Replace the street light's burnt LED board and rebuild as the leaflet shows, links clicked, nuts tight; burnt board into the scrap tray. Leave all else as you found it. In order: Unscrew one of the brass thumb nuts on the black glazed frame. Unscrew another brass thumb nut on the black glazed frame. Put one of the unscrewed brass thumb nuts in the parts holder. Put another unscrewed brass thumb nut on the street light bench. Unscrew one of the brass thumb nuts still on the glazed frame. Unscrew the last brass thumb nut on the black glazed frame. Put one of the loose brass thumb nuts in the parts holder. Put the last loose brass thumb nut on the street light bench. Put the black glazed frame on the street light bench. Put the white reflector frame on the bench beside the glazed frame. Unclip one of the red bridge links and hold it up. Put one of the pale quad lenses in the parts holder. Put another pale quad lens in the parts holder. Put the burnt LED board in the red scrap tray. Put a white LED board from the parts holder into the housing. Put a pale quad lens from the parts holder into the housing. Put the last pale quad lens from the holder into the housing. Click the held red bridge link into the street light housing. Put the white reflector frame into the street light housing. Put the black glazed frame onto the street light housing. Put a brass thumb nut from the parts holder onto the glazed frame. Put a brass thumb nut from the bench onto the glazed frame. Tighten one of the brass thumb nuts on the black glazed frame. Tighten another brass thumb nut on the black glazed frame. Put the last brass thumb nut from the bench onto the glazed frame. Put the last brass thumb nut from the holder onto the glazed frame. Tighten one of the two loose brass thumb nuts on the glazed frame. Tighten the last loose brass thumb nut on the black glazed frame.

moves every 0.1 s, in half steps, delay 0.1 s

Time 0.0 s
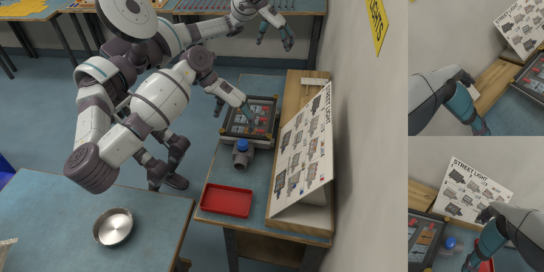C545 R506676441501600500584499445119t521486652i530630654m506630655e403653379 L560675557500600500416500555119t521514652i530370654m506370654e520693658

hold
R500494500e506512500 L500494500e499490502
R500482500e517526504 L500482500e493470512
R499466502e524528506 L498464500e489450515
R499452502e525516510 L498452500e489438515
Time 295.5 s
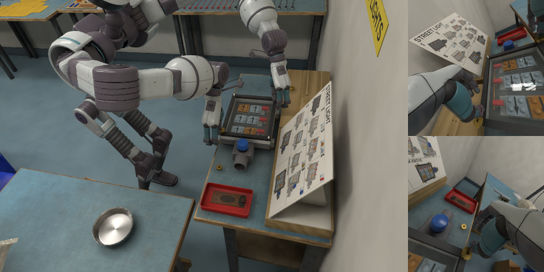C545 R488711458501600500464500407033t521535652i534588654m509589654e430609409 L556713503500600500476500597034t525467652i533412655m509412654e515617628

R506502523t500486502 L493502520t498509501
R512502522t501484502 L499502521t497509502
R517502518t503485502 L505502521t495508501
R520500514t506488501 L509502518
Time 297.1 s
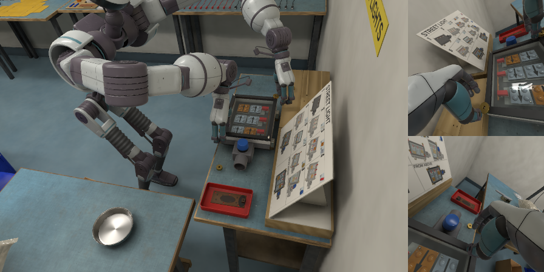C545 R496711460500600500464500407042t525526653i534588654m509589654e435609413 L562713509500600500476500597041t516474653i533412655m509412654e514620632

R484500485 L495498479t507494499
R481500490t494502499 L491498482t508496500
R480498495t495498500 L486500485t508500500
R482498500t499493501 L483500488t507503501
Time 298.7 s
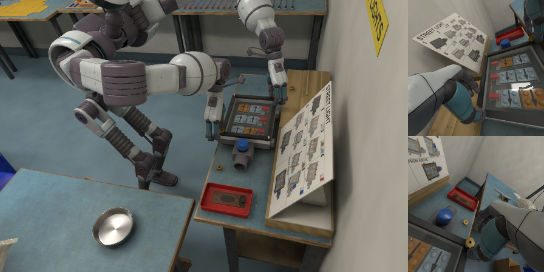C545 R491711463500600500465500407051t521517654i534588654m509589654e434609413 L556713509500600500476500597046t525478654i533412655m509412654e513617633

R516500498t500509499 L516500506t493497499
R513500495t500511499 L517500502t494494499
R512502491t500511499 L518500500t496492499
R511500487t501512499 L517500496t498491499
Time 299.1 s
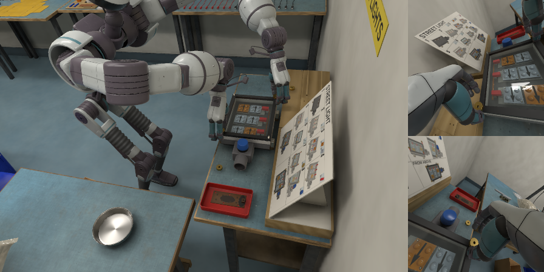C545 R494711463500600500464500407048t521520654i534588654m509589654e436609414 L558713511500600500476500597047t519480654i533412655m509412654e513618634

R508502484t501513499 L516500490t500490499
R505502480t501513499 L513498486t501491499
R499502478t501514498 L510498483t503490499
R495500479t499514498 L507498480t504490499
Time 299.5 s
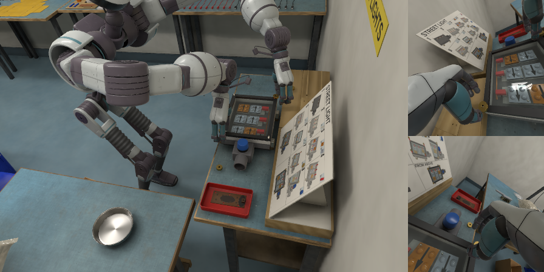C545 R496711461500600500464500407045t523523654i534588654m509589654e435609414 L561713510500600500476500597044t516476653i533412655m509412654e514619633

R489500480t497512498 L501498479t505491499
R485500483t495508498 L497498478t506492499
R481500488t495503499 L491498480t507495499
R480500493t495499500 L487500483t508498500e503488481
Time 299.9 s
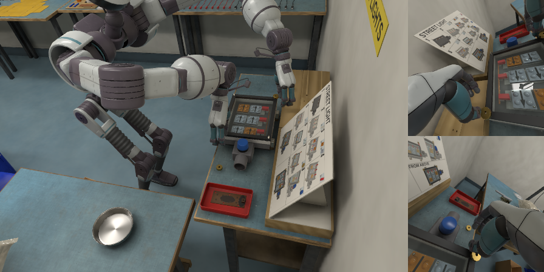C545 R494711456500600500464500407031t523537652i534588654m509589654e432609411 L562713506500600500476500597034t517467652i533412655m509412654e515620629

R481500499t499493501 L484500485t507502501
R482500502t501491501 L481500490t506504501
R482500509t501491501 L481502497t504506501
R485500514t499491501 L482500502t501507501
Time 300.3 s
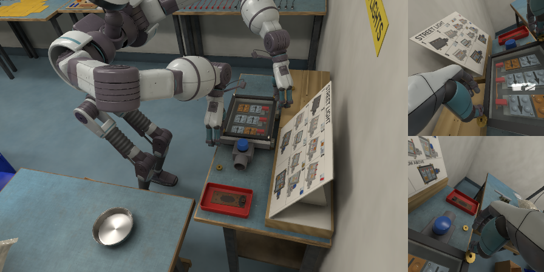C545 R490711456501600500464500407034t523534652i534588654m509589654e430609409 L559713503500600500476500597034t525466652i533412655m509412654e515618627

R490500519t498490502 L483500508t500507501
R495500522t497488502 L487500514t499507501
R500502525t498486502e514494513 L490502517t498508501
R506502523t499484502 L494502518t497508501
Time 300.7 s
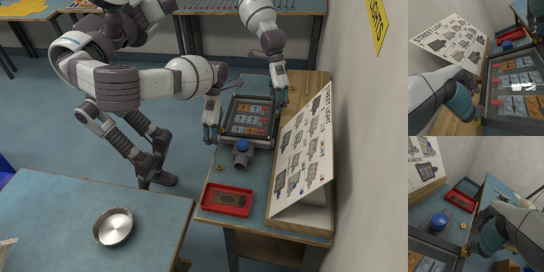C545 R488711459501600500464500407033t521535652i534588654m509589654e430609410 L555713504500600500476500597036t526469653i533412655m509412654e514616629

R512502522t501483502 L500502518t496508501
R516500517t503485502 L507500519t495507501
R519500512t506491501 L511502518t494506501e497500511
R518500506t506497501 L512502516t493504500
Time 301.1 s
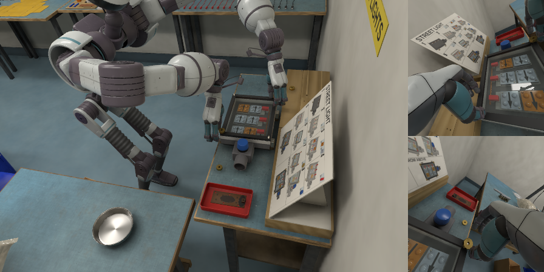C545 R489711463501600500465500407050t518518654i534588654m509589654e433609412 L555713508500600500476500597042t526475654i533412655m509412654e513617632

R517500504t504503500 L514500513t492501500
R517502504t500509499 L514500513t492498499
R516502515t500511499 L509498518t494496499
R515502525t499510499 L500500527t496494499
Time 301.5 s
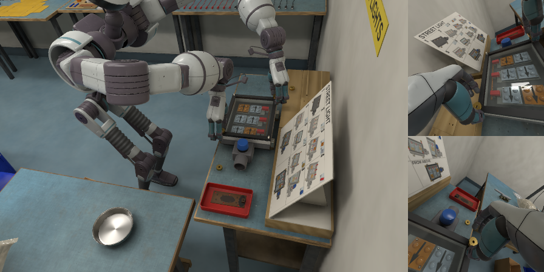C545 R493711464500600500464500407047t522521654i534588654m509589654e436609414 L557713511500600500476500597046t519479654i533412655m509412654e513617634

R508500523 L496500524t501495499
R503498512t499502500 Lt504497500
Rt499500500 Lt504498500
hold
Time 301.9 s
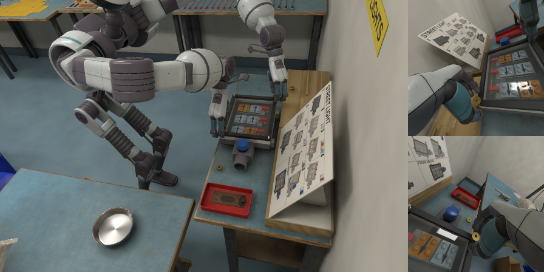C545 R495711468500600500464500407039t522529653i534588654m509589654e439609417 L557713515500600499476501597041t519473653i533412655m509412654e512618638

Rt500499500
hold
R497500497 L501500498
R492500483 L504500484
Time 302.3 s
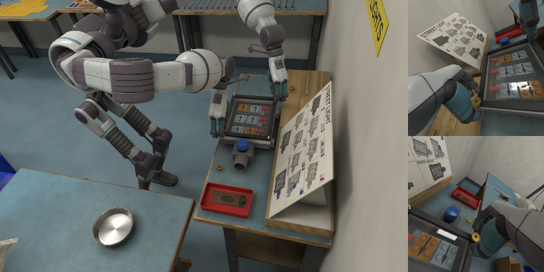C545 R495711467500600500464500407040t521528653i534588654m509589654e439609417 L557713514500600500476500597040t521473653i533412655m509412654e512618638

R491500471 L508502475
R500500473 L513502476e508498475
R507502480 L515500486
R510502483t501506499 L517500492t501494500
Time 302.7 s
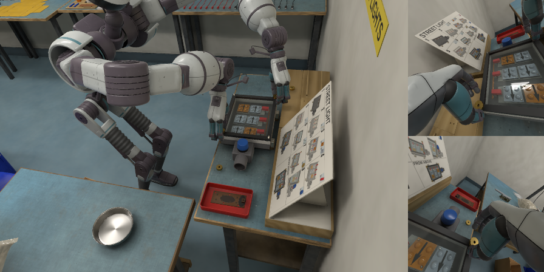C545 R494711463501600500464500407046t521522654i534588654m509589654e436609414 L559713511500600500476500597046t521478654i533412655m509412654e513618634

R508502482t501508499 L514500490t501492499
R505502480t501510499 L513500486t501491499
R501502479t501512499 L510500483t501490499
R495502479t500513498e487492491 L505500480t502489499
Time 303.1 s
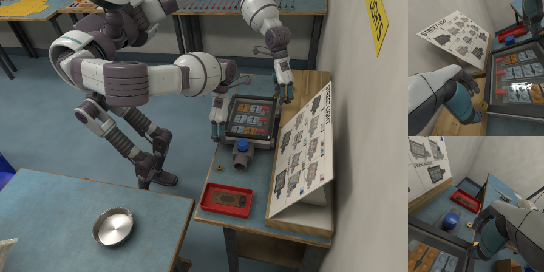C545 R496711460501600500464500407047t523521654i534588654m509589654e435610413 L562713510500600500476500597045t520478654i533412655m509412654e514619632

R489502480t498514498 L501498477t503488499
R484500483 L497498478t506489499
R481500488t494507499 L491498480t507491499
R480500493t494502499 L485498483t507496499
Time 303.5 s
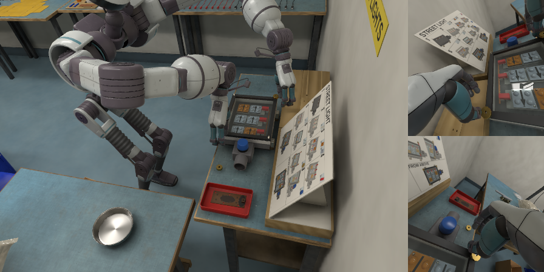C545 R494711457501600500464500407035t526533652i534588654m509589654e432609411 L563713506500600500476500597037t517469653i533412655m509412654e515620629

R479500499t495499500 L482500486t507500500
R483500504t499494501 L482502492t505503501
R486500510t501493501 L483500496t502505501e497482497
R489500513t501492501 L484500500t500506501e496484501
